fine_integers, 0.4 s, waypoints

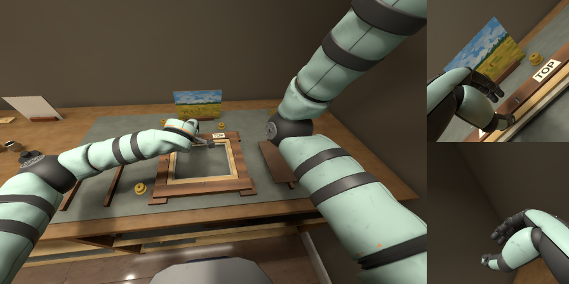R 531 -286 520, 97 15 -19, 17 -98 8, 26, tips 13 20 105, 18 59 105, 3 59 105. L 564 15 71, 26 -10 -96, -96 5 -26, 31, tips 13 -18 104, 17 -61 106, 3 -61 105. Base. Camera 183 -8 463, 66 -8 -75, -9 -100 2
53089,-28633,51981,-23743,-2834,-19733,2643,1283,2008,10455,1769,5881,10530,349,5941,10545,56390,1453,7119,-20486,21893,-3776,3062,1255,-1784,10418,1737,-6081,10556,300,-6131,10504,0,0,0

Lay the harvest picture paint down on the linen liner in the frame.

53052,-28566,52008,-23748,-2845,-19737,2690,1294,1974,10461,1766,5888,10528,351,5961,10551,52961,9940,18312,-18266,23290,-4069,3036,1233,-1797,10418,1797,-6129,10557,303,-6188,10530,0,16,0
